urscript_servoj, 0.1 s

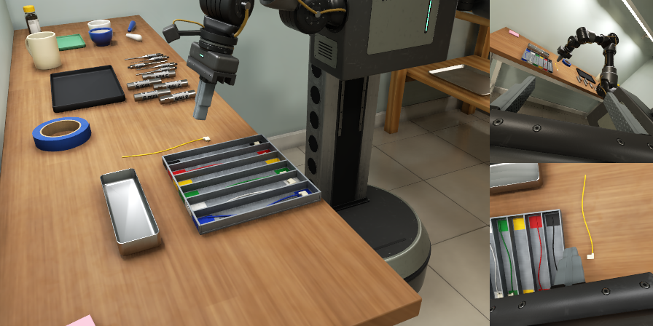R joints 2 131 -12 119 -69 13 22, 329 -624 80, 4 -33 -94, -99 -12 0, 0. L joints 75 27 -31 97 -64 39 -82, 486 44 269, -28 -96 -7, -90 24 36, 110. Torso joints 544. Camera 1101 -839 436, -80 31 -51, 38 92 -4
servoj([0.0343, 2.2872, -0.2046, 2.0754, -1.2022, 0.2304, 0.3871]) # right
rq_move(255) # right
servoj([1.3170, 0.4777, -0.5413, 1.6911, -1.1209, 0.6825, -1.4253]) # left
rq_move(0) # left
set_torso([0.544])

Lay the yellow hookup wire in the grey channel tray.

servoj([0.1638, 2.2685, -0.3579, 2.0577, -1.1841, 0.2033, 0.2364]) # right
rq_move(172) # right
servoj([1.3181, 0.4776, -0.5425, 1.6888, -1.1214, 0.6828, -1.4263]) # left
